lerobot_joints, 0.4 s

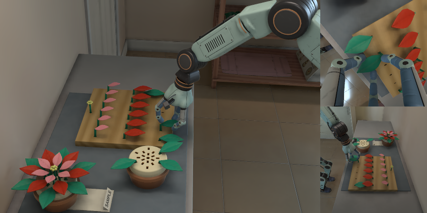R joints 26 40 87 18 34 18, 547 -248 76, 24 0 -97, 53 -84 13, 43, tips 0 -30 147, 25 14 147, -25 14 147. Torso joints 254. Base. Camera 514 913 976, 5 -81 -59, -100 -7 2
{"j1.pos": 26.0, "j2.pos": 40.3, "j3.pos": 86.9, "j4.pos": 18.0, "j5.pos": 33.7, "j6.pos": 17.9, "grip.pos": 30, "thumb_x.pos": 0.0, "thumb_y.pos": -30.2, "thumb_z.pos": 147.0, "index_x.pos": 24.8, "index_y.pos": 14.4, "index_z.pos": 146.6, "middle_x.pos": -25.3, "middle_y.pos": 14.1, "middle_z.pos": 147.1, "t1.pos": 254.3, "forward.pos": 0.0, "left.pos": 0.0, "turn_left.pos": 0.0}

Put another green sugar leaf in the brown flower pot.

{"j1.pos": 22.6, "j2.pos": 34.9, "j3.pos": 89.3, "j4.pos": 12.2, "j5.pos": 35.1, "j6.pos": 35.3, "grip.pos": 28, "thumb_x.pos": 0.0, "thumb_y.pos": -29.1, "thumb_z.pos": 146.4, "index_x.pos": 25.0, "index_y.pos": 13.7, "index_z.pos": 146.6, "middle_x.pos": -23.3, "middle_y.pos": 12.4, "middle_z.pos": 146.4, "t1.pos": 254.3, "forward.pos": 0.1, "left.pos": 0.0, "turn_left.pos": 0.0}
